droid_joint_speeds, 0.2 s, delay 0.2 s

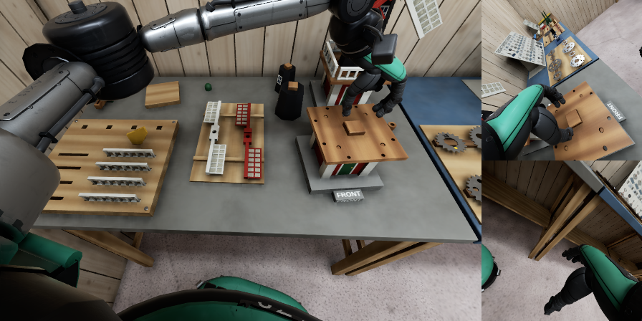R joints -54 5 40 109 78 -41 -63, 116 -447 670, 1 1 -100, 100 0 1, 96, tips 15 -12 123, 21 106 124, 4 106 125, -13 107 122, -28 104 102. L joints 92 17 -83 82 89 -59 -5, 514 -108 1014, -1 0 -100, -35 93 0, 51, tips 15 -14 124, 23 -80 125, 6 -80 125, -10 -40 66, -21 -39 60. Torso joints 271. Base. Head 17 49. Camera 116 26 1315, 55 19 -81, 29 -96 -3

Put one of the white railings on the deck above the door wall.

[-0.02, -0.02, -0.01, 0.05, -0.05, 0.01, 0.04, 0.00, 0.000, 0.000, 0.000, 0.000, 0.000, 0.000, 0.000, 0.000, 0.000, 0.000, 0.000, 0.000, 0.000, 0.000, 0.000, -0.01, 0.04, 0.01, 0.01, 0.02, 0.00, -0.03, 0.47, 0.000, 0.000, 0.000, 0.000, 0.000, 0.000, 0.000, 0.000, 0.000, 0.000, 0.000, 0.000, 0.000, 0.000, 0.000, 0.000, -0.059, -0.150, 0.23, 0.00, 0.00]
